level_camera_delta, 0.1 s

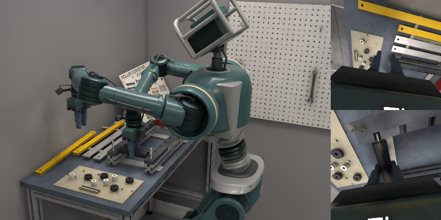R -120 721 1467, 0 100 0, 41 0 91, 31. L -330 599 1473, -1 100 0, 41 1 91, 26. Base. Camera 1586, 0 34 94, 100 -1 0

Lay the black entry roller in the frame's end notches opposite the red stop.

R500505500500500500470 L500500500 B500500500
